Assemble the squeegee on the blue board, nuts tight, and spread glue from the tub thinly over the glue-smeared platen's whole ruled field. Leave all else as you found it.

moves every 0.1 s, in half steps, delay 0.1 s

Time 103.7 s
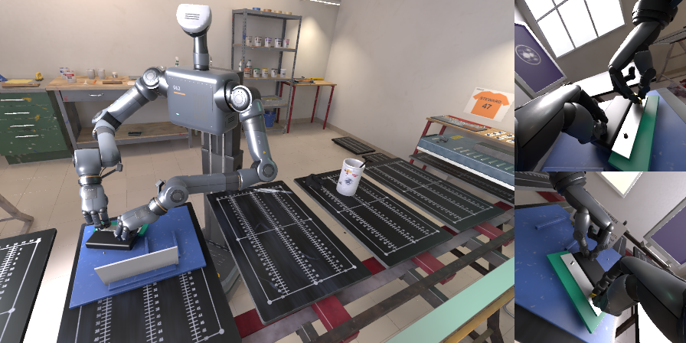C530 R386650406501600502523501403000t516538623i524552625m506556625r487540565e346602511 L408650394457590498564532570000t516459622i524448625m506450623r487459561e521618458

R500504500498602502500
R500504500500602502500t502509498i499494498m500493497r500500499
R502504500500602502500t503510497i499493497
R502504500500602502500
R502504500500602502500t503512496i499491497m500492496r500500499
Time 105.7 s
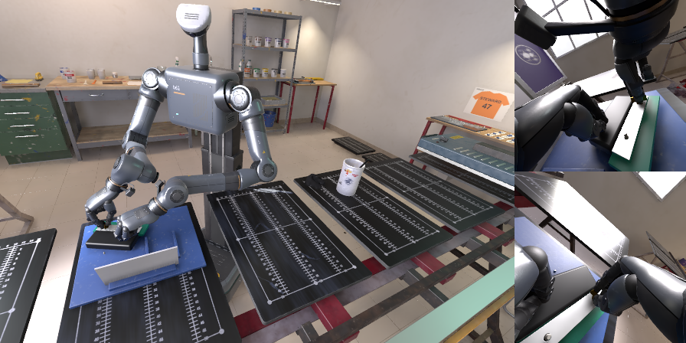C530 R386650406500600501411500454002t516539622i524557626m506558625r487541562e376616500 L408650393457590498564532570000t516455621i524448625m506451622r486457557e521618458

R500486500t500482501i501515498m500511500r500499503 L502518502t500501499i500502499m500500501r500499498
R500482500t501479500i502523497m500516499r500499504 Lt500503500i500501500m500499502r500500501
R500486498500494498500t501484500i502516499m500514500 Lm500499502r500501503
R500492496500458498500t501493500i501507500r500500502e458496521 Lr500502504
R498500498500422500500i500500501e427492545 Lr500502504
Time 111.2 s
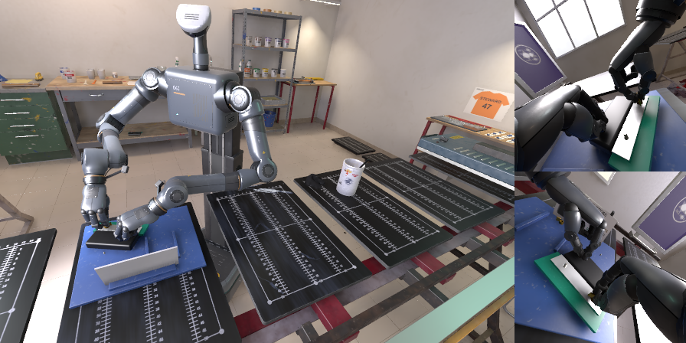C530 R386650406500600501522501402000t517540622i524551624m506553624r487541561e346602512 L408650393457590498564532570000t516456621i524448625m506451622r486457556e521618458

R504504500500564500500 Lt500503500i500501500m500498502r500500499
R504504500500578500500t503519492i499491496m500488493r500500499 Lr500501502
R504504500500580500500 Lr500502504
R506504499500582502500t504521491i499490495 Lr500502505
R506504499502582502500
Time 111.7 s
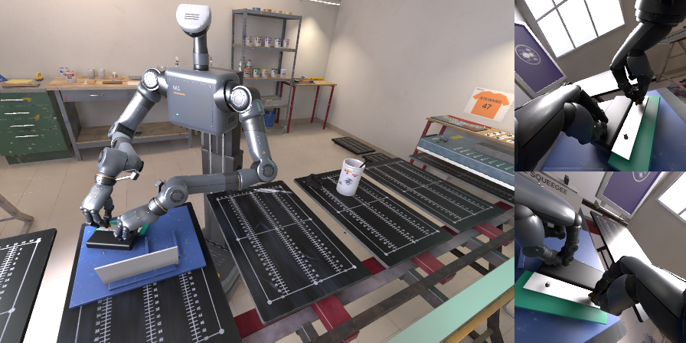C530 R386650406500600500455501411000t516540622i524551623m506553624r487541561e360613510 L408650394457590498564532570000t516459622i524448625m506451622r487458559e521618458

R506504499502582500500t504522490i499489495m500486492r500500499 Lr500500502
R508502499500576500500t504523490
R508502499500546502500t505524489i499488495 Lr500500501
R508502497500516502500t505524489i499487494m500485491
Rt505525488m500484491 Li500502499
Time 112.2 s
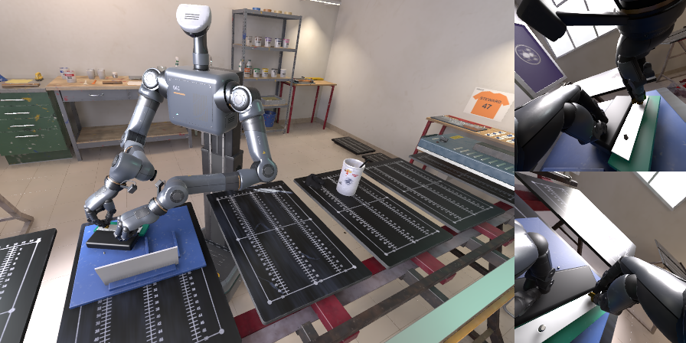C530 R386650406500600500417500444000t516541622i524551624m506553624r487541560e373617503 L408650393457590498564532570000t516459622i524448625m506451622r487459561e521618458

hold
R508502497502504500500t505527487i499486493m500483490r500500499
R508502497502520500500e516496484
R507502495500538500500t506528486i499485493m500482489e531496472
R508502497500548500500t506529485r500501499e542496467
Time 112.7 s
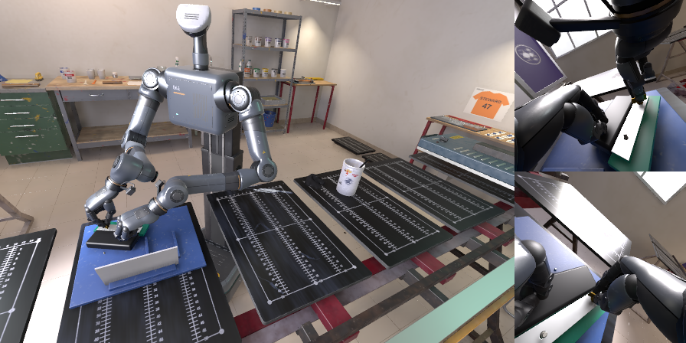C530 R386650406500600501409500458000t516541622i524551624m506553624r487541559e376616500 L408650393457590498564532570000t516459622i524448625m506451622r487459561e521618458

R508502497500548500500t506530484i499484492m500481488
R507502495500530500500
Rt506531482i499483491m500480487
hold
Rt507533482i499482491
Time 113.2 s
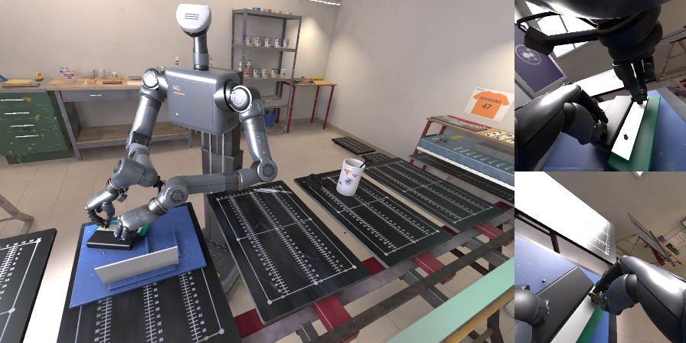C530 R386650407500600500402500480000t516541622i524551624m506553624r487542558e382616496 L408650393457590498564532570000t516459622i524448625m506451622r487459561e521618458

R507502495502498500500t505526487i499486493m500484490 Lt500499500
R507502495502484500500t502509497i500495498m500494497
R507502495500470500500t500499500i500501500m500501500
R505502495500464498500t500498500i500501500
R505502495500464498500t500498500i500501500m500502500
R503504496500476500500t500497500i500500499m500502500
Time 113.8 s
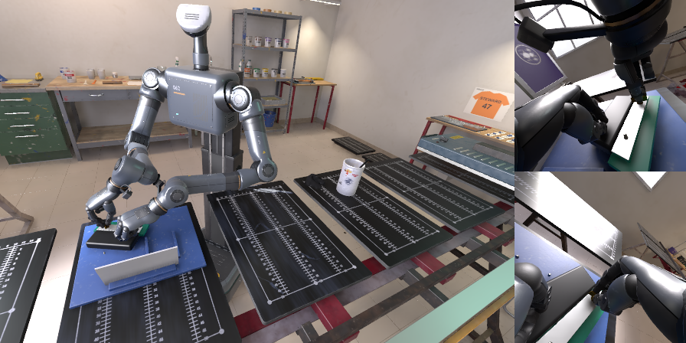C530 R386650406500600501409500459000t516539622i524555625m506554624r487542558e377616500 L408650394457590498564532570000t516459622i524448625m506450623r487459561e521618459

R502502498t500497500i500500499m500503500
R502494498t500490501i501508499m500509500r500499503
R502486498t500482501i502516499m500514500r500499505
R500482498t501481501i502523499m500518501r500499505
R498486498502494500500i501516500r500499505
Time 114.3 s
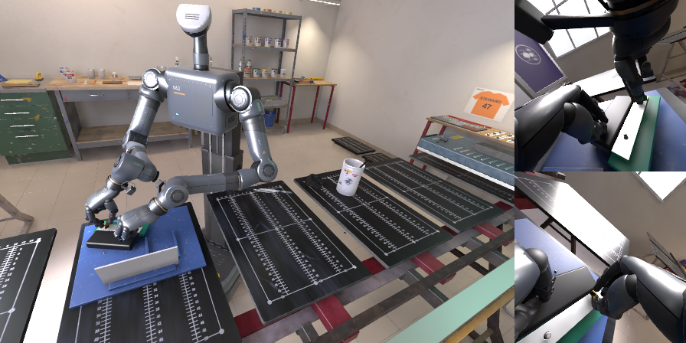C530 R387648406500600500412500453023t516527623i525566624m506566624r487541562e376616500 L408650394457590498564532570000t516459622i524448625m506450623r487459561e521618459

R498492496502460498500i501507501m500508500r500499504e460494519
R498498496500422498500i500500501e429490543
R498502500500406500500
R498502500500402498500 Lm500499502
R500502498500400498500
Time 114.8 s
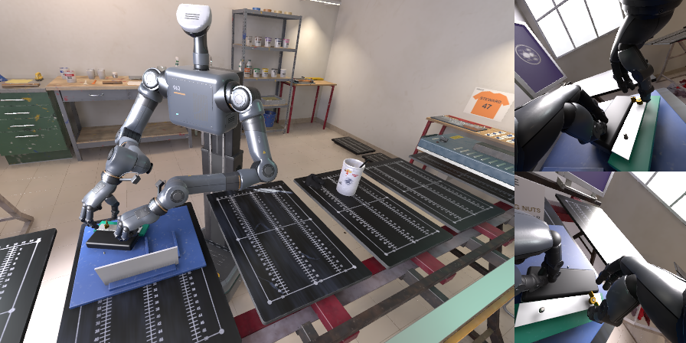C530 R387646406500600501451501413044t517517623i526577625m506577624r487540566e360613510 L408650394457590498564532570000t516459622i524448625m506450623r487459561e521618459

R498502498500402498500e426452523
R498502498500402498500
R498500496500402498500 L500518500
R498500496502402498500
R498500496502402498500
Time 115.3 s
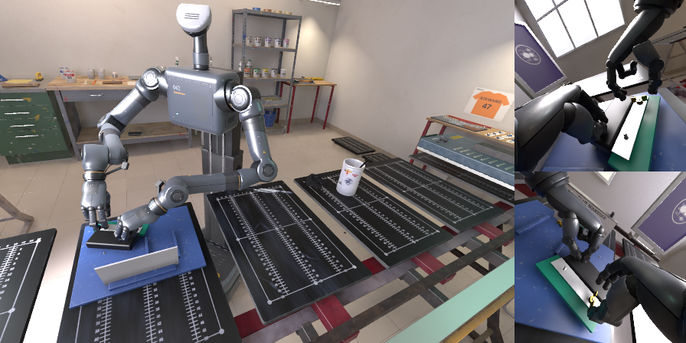C530 R387646406499600501541501409044t517517623i526577625m506577624r487540566e343598509 L408650393457590498564532570000t516459622i524448625m506451623r487459561e521618458

R498500496500402496500e492456447
R498498496500404496500
R500498496502402498500
R502500496502400498500
R502500496502400498500
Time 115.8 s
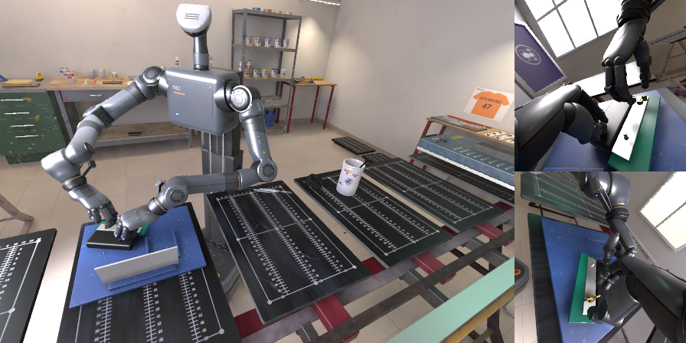C530 R386646406499600500597501478044t517517623i526577625m506577624r487540566e347588491 L408650393457590498564532570000t516459622i524448625m506451623r487459561e521618458

R502502498502408498500t500503500i500497500m500498500
R502512498502442500500t500506500 L502518502
R500522500t501516497i499492499m500493498r500500498 Li500502500
R496520500t500503500i500496500m500496500r500500501
R496512498t500508498i500495499m500495499r500499500 Li500503499
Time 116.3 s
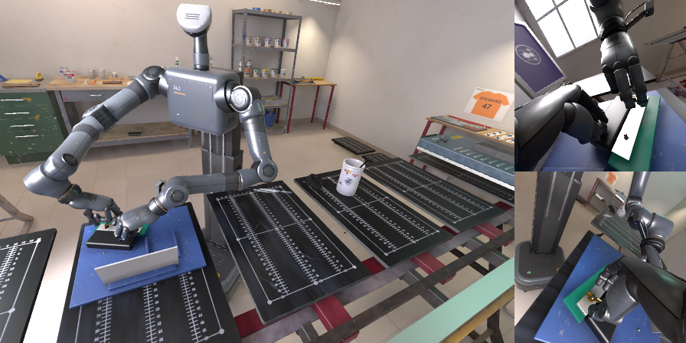C530 R387649406500600501595500531029t517526622i526572624m506572623r487540565e356585480 L408650394457590498564532570000t516459622i524448625m506451623r487459561e521618459

R500506498t501519495i499489498m500490498r500500498
Rt500500501i500499500m500500501r500500501
R500502498t499492502i500503501
Rt499490503i500502501m500501502r500500502
Rt499500501i500497500m500496500
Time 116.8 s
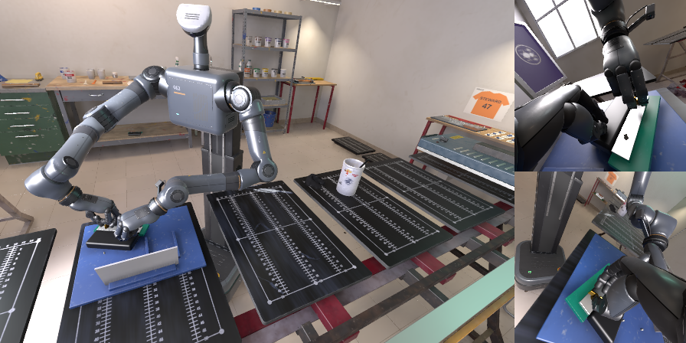C530 R387650406500600501595500530025t517528623i526569624m506570624r487540567e356585480 L408650394457590498564532570000t516459622i524449625m506451623r487459561e521618458

Ri500496500m500495500
Rt500504500i500497500m500495500
Rt500504500i500497500m500496500
Ri500496500m500495500
Rt500503500m500495500
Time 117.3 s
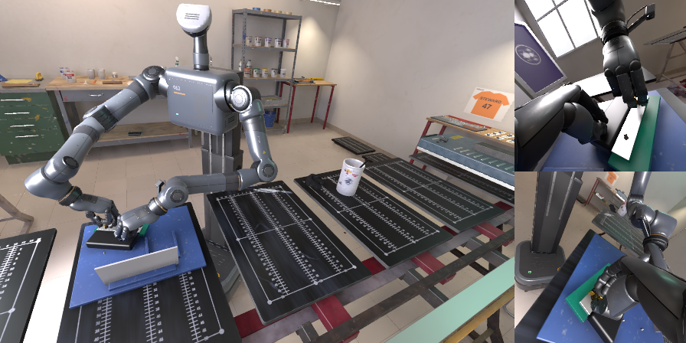C530 R387650406500600501595500530015t517532623i525564624m506563624r487540567e356585480 L408650393457590498564532570000t516459622i524449625m506451623r487459561e521618458

Rt500503500i500497500m500495500 Lm500499501
Rt500503500i500496500m500495500
Rt500504500m500495500
Rt500504500i500496500m500495500 Lt501489496i499507497m500504499
Rt500500501i500496500m500499500 Lt503479492i499512495m500509497r500500499
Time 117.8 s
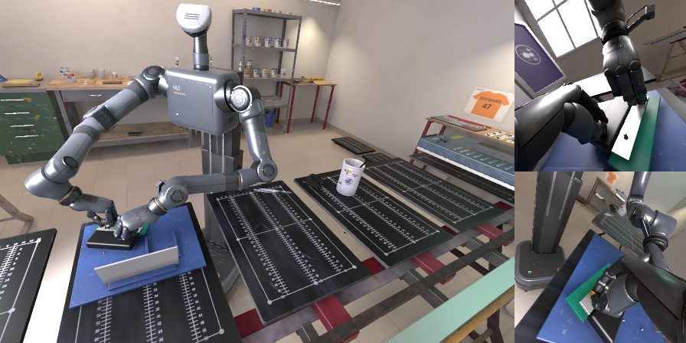C530 R387650406500600501595500530005t517536623i525558624m506556625r487540567e356585480 L408650394457590498564532570000t516459622i524449625m506450622r487459561e521618458

R500502498t500499500i500496500m500500499 Lt504475489i499514494m500511495r500499498
Ri500496500 Lr500500497
Rt500503499i500501500m500498499 Li499515493r500499497
Rt501509498i500498499m500495499r500500499
R500502498500506500500r500500498 Lt504478490r500499498
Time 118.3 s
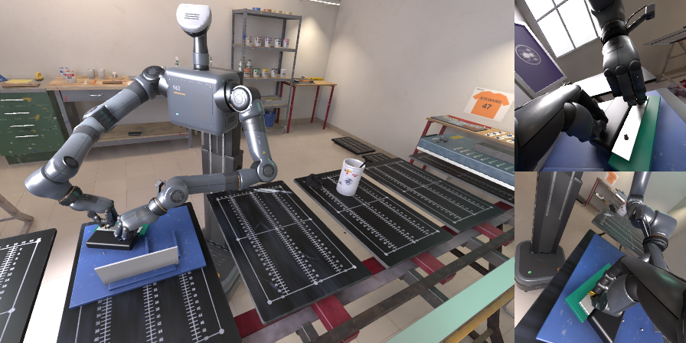C530 R387650406500600501595500530003t516536624i524556625m506556625r487540567e356585480 L408650393457590498564532570000t516455621i524448625m506451622r487458558e521618458

R500502496500536500500
R498504496500570500500t501507498i500497499m500495498r500500498 Lt503481491i499513494m500509496r500499498
R498504498500584500500t501508497m500494497 Lt502489494i499509496m500505498r500499498
R498504498500588500500t501509497i500497499m500493497r500501498e451522578 Lt501497498i500504498m500501500r500499498
R498504498498588500500t501510497m500492496 Lt500503500i500501500m500498502
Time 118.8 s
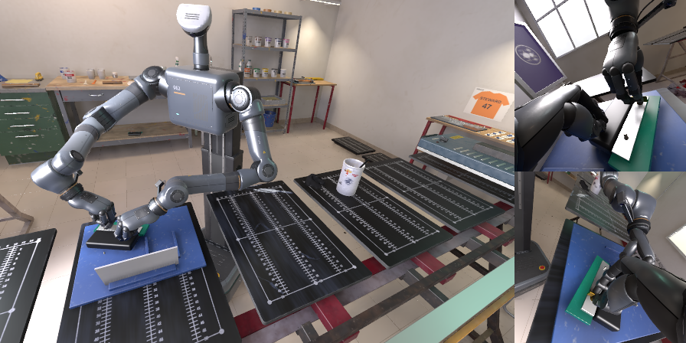C530 R387650406500600501598501480000t517539623i524553624m506555625r487540564e346590494 L408650393457590498564532570000t516456621i524448625m506451623r486457555e521618458

R498504498498590500500t501511496 Lr500501502
R498504498500590500500 Li500501500r500501504
R500504498500588500500t502513495i500497499m500491495r500500499 Lr500502505
R500504498498588500500
R500504498498582500500t503514495i500497499m500488494 Lr500501502
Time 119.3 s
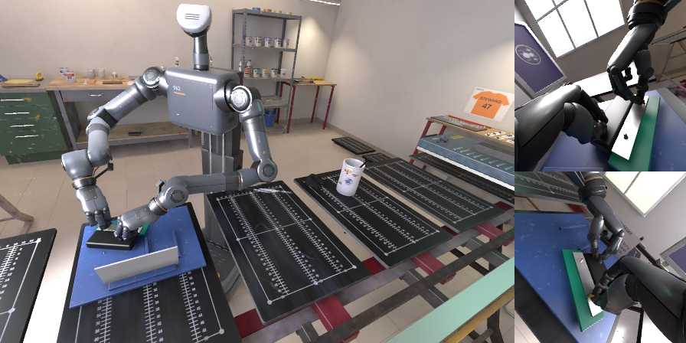C530 R387650406500600502552502414000t516540623i524552623m506556625r487541563e343598510 L408650394457590498564532570000t516459622i524448625m506451623r487458559e521618458

R500502498498552500500t503515495
R500502498500520500500t504516494i500497499m500487493r500500499 Lr500500501
Rt504517494m500486493 Lr500500501
R500502498500502500500t505518493m500485492
Rt505519492i500497499
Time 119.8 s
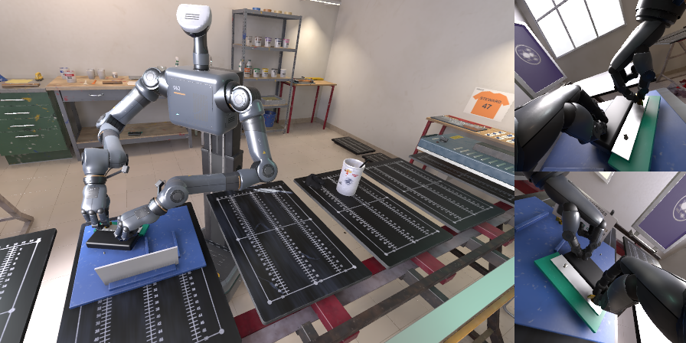C530 R386650406500600501523501403000t515540623i524551623m506556625r487541561e346602512 L408650393457590498564532570000t516459622i524448625m506451623r487459561e521618458

Li500502500
Rt505521491i500496498m500484491r500500499 Li500502499
hold
R502504498t505522490m500483490
Rt506523489i500495497m500482490
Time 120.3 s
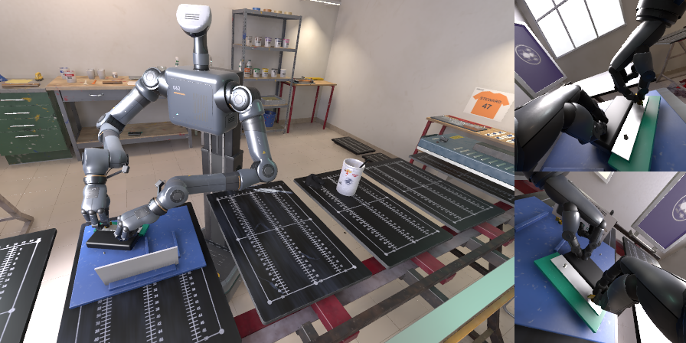C530 R387650406500600501522501403000t515541623i524551623m506556625r487541561e346602512 L408650393457590498564532570000t516459622i524448625m506451623r487459561e521618458

hold
Rt506525489i499494498m500482490r500501499
R502504498t506526488i499493497m500481489
hold
R502504498500514500500t506527487i499492497m500480489
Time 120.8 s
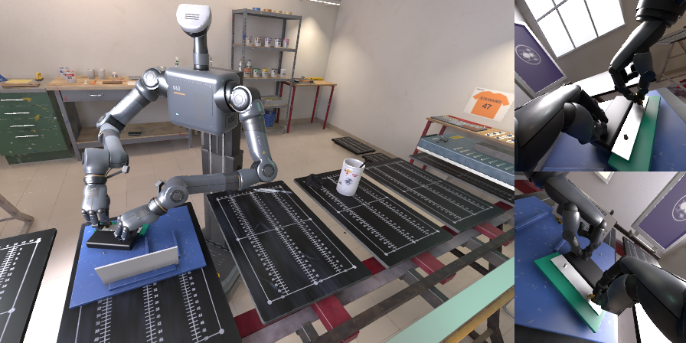C530 R387650406500600501522501402000t515541623i524551623m506556625r487542560e346603512 L408650394457590498564532570000t516459622i524448625m506451623r487459561e521618458

R502504498500538500500t507528485m500480488
R502504498502556500500
R502504498502562500500t507530484i499491495m500479487r500500499
R502504498500564500500
R504504500500564500500t508532483m500478486
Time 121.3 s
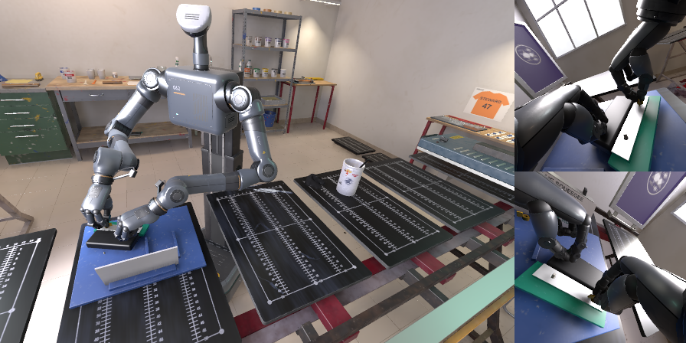C530 R386650406501600501475501403000t515541622i524551623m506556625r487542559e355611512 L408650393457590498564532570000t516459622i524448625m506451623r487459561e521618458

R504504498500548502500 Li500502500
R502504498500524502500t510533482i499490496m500476486
Rt511534481m500476485r500500499 Li500503499
Rt511535480i499490495m500475484
hold
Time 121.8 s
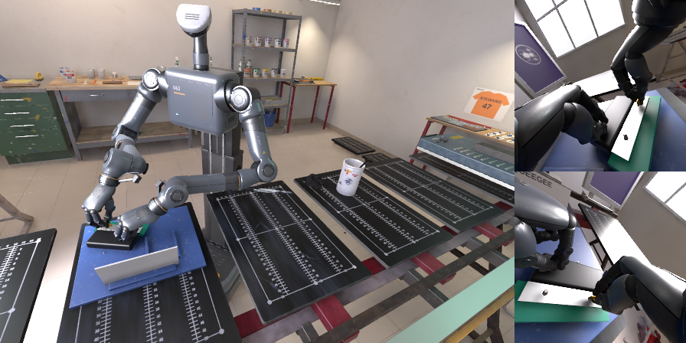C530 R386650406500600500455500411000t513541622i524549623m506557625r487542558e360613510 L408650394457590498564532570000t516459622i524448625m506451623r487459561e521618458

R502504498502516500500t512537479i499490495m500474483
R502504498502542500500t512537478
R502504500500558500500t512538477i499489494m500473482r500501499
R502504500500564500500t513538476i499488494
R502504498500564500500t513539475m500472481
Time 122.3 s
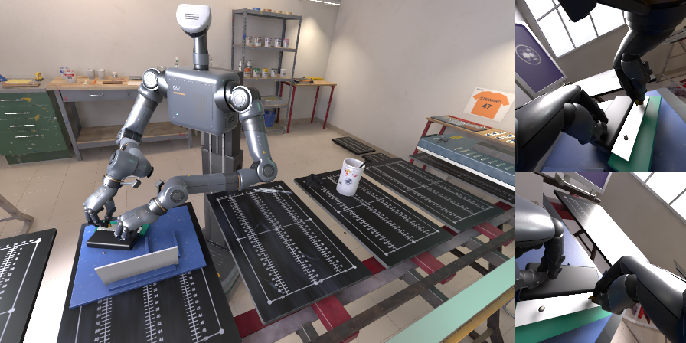C530 R386650406500600500426501432000t513541622i524549622m506557625r486543557e369616505 L408650394457590498564532570000t516459622i524448625m506451623r487459561e521618458

R502504498502564500500
R504504500502550500500
R506504497500526500500t514540475m500471480
hold
Lt501490496i499507497m500502499
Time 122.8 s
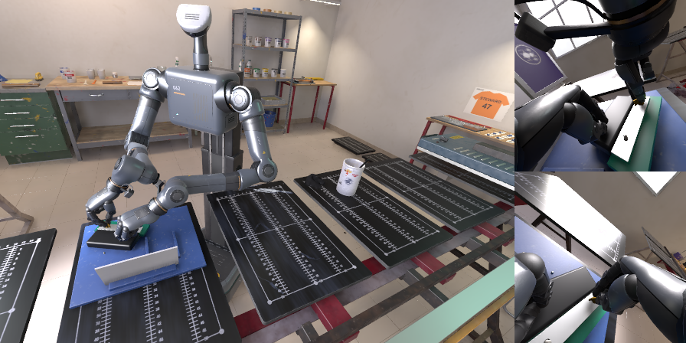C530 R386650406500600500408500460000t512542622i524548622m506558626r486543557e378617500 L408650394457590498564532570000t516459622i524448625m506451622r487459561e521618458

Rt516540474i499490495m500469479 Lt503480491i499512495m500507497
R504504498502514500500e507494489 Lt504475488i499514493m500510495r500499498
R504504498502534500500 Lt504476490i499514494r500499497
R504504498500538500500
R504504498500522498500 Lt504478490r500499498
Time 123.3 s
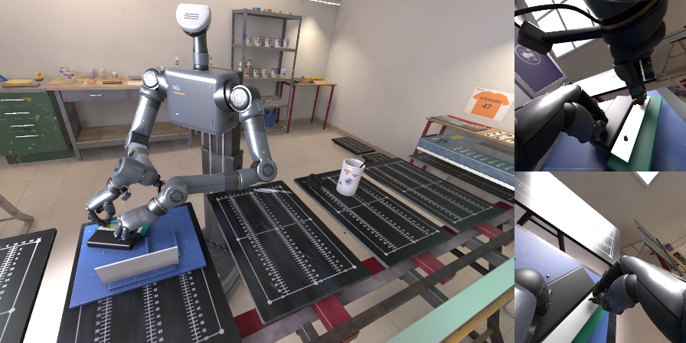C530 R386650406500600501403500476000t512542622i524548622m506558626r486543557e381616496 L408650393457590498564532570000t516455621i524448625m506451622r487458558e521618458

Rt517540474i499491495m500469478 Lr500499498
L502516502t504478490
Lt503485493i499512495m500507498r500499498
Lt502488494i499508497m500507497
Rt518540474 Lt500502500i501492502m500509491r500500499
Lt498524504i503468503m500510476r500502503
Rt519541473 Lt496547503i504453500m500507461r500503506
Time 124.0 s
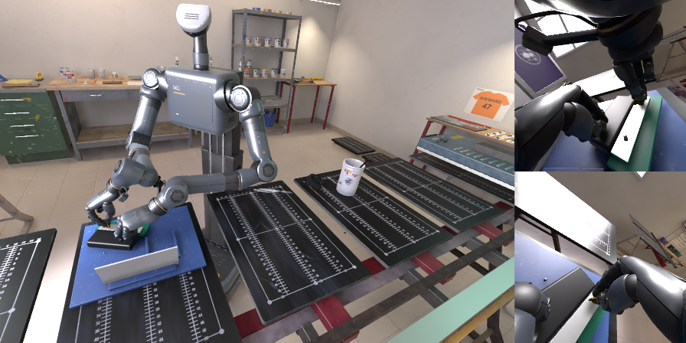C530 R386650406500600501403500478000t512542622i524548622m506558626r486543557e382616496 L408650393458591498564532570000t517456621i524444626m506452620r486456555e521618458

Lt496556501i504460498m500500461r500503509
Lt496546500i502474495m500495477r500500507
Rt510539475i499485491m500475485 Lt498542498i501488497m500497492r500500506
R503504494 Lt500545494m500499497r500500503
Lt500550492
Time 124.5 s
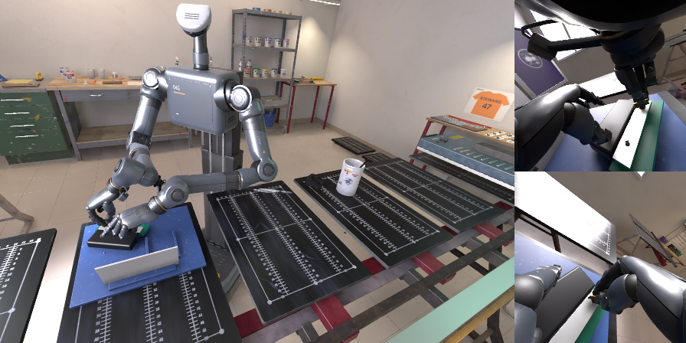C530 R386650407501600500402501478000t513542622i524549622m506556625r486543557e382616496 L408648393455589496564535569032t519474626i529396624m506455578r487459566e521618458

Lt499553489i500499500m500500498
Lt497556485
Lt495556482
R500502496502498502500t509529486i499489495m500482491 Lt493555479i500501500m500501499
R500502496502484502500t503509497i500497499m500494498 Lt492551479
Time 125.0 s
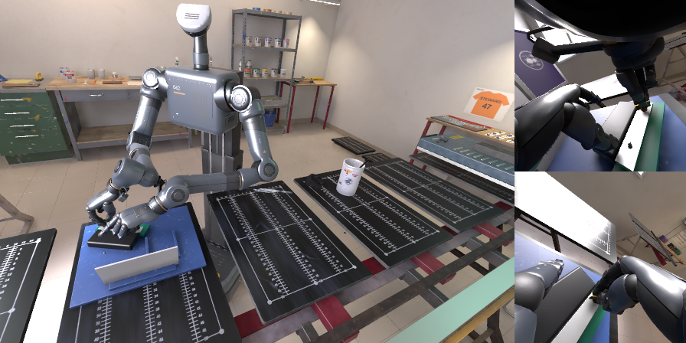C530 R387650406501600500402501479000t512543622i524549622m506556625r486543557e382615496 L408646393453588496564537568052t525494625i529395624m506455575r487460567e522617458

R500502496502470500500t500499500i500501500m500501500 L507540507t491547479
R500504498500464500500t500499500i500502500m500502500 L504518503t492522488
R500504498500462500500t500498500i500502500m500502500 L500478500502500496500t495485506i500501500
R498502500500462500500i500502500m500503500 L509456493497512494500t498473510i499506500
R498500500500468500500t502493500i501507501m500506500r500499502 L523460487495524489500t500472511i499509500
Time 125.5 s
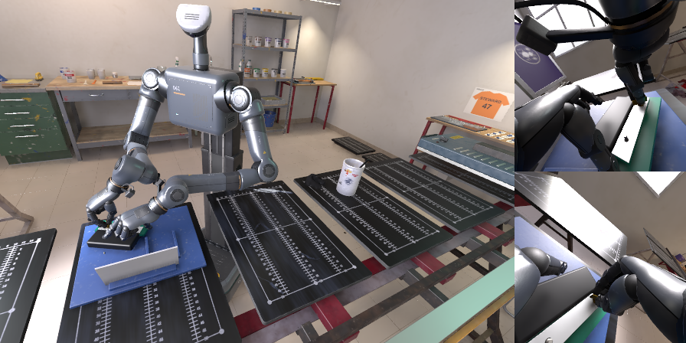C530 R387650406500600501412501452000t511539622i524552623m506558625r486543557e375617502 L409647394458591499566531569080t516526616i528401626m506456575r487460567e524615455

R498492500500480500500t504486500i502516501m500510499r500499505 L534478480494536481500t501481505i499508499
R498482498t505484500i501516501m500508499r500499505 L541496475493546477500t501488502i499508499
R498470498t504490501i501509501r500499505e491492491 L547502472491550477500i499510499
R500466500500498500500t502504501i500499501m500495500r500498506 L549504474491552477500i499511500
R500478498498492498500t500507501i500498501m500496500r500499505 L547502474491552477500t500497498i499512500
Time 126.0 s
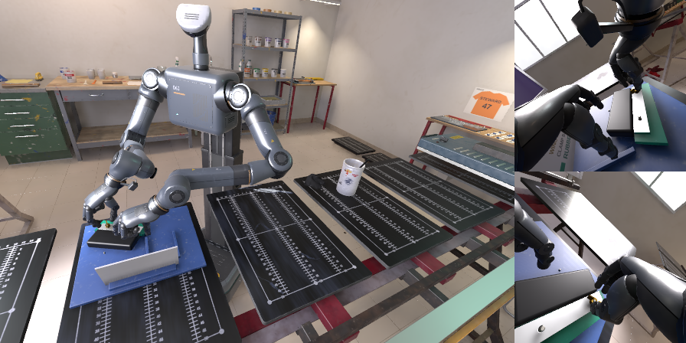C530 R387645406500600501419500441027t517524623i525568624m506568624r487541563e372616502 L420643388477597505591520536045t517497625i527415625m506456575r487460567e533591434

R500494496496484498500i500496500m500496500 L547502474489552477500t500493499i499512500
R497500494492472499500t500505500i500495500m500495500 L545502474489552475500t500490500i499512500
R499500492490462497500t500505500 L546502476491552475500t500490500i499512500
R497500488488454497500i500495500m500495500 L544502479491550477500t500490500i499510500
R496500486484448498500t500504500i500495500m500495500 L542504479491548477500t500491500i500505500
